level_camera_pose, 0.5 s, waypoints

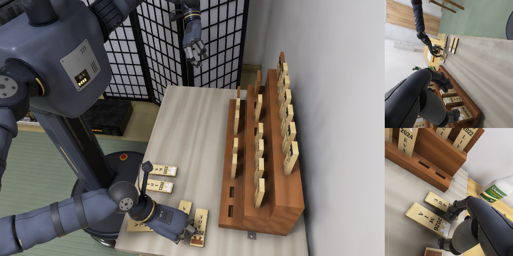R -80 756 279, 3 100 5, 97 -2 -25, 43, tips 15 18 124, 24 76 125, 6 76 126, -10 40 66, -21 39 60. L 5 588 848, 48 84 -24, 45 0 89, 44, tips 15 -17 124, 24 -76 125, 7 -76 125, -9 -40 66, -21 -39 59. Base. Camera 1585, -4 76 65, 100 5 0
R480689320503600505597498475043t500500500i500500500m500500500r500500500l500500500 L501647462548584476545500589044t500500500i500500500m500500500r500500500l500500500 B500500500

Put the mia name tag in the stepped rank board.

R480693320503600505597498475018t501515498i499489499m500488498r500500499l500500499 Lr500500499
